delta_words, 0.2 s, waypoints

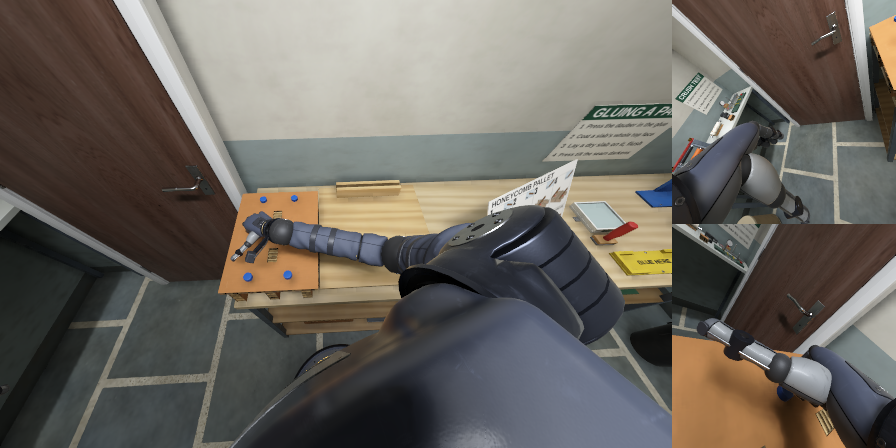R -277 665 407, -23 96 18, -77 -30 57, 6, tips 123 19 41, 20 42 64, 8 37 65, -10 38 59, -21 38 54. L -533 467 -67, 0 100 0, 61 0 -79, 96, tips 15 12 123, 21 -106 124, 4 -106 125, -13 -107 122, -28 -104 102. Base. Head -38 55. Camera 766, 0 82 57, 100 0 0

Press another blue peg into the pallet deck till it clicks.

R right 2 up 18 near 34 open 1t500500501i500500500m498502499r500499500l500500500 L right 1 up 1 near 1 tipaway 0 B500500500
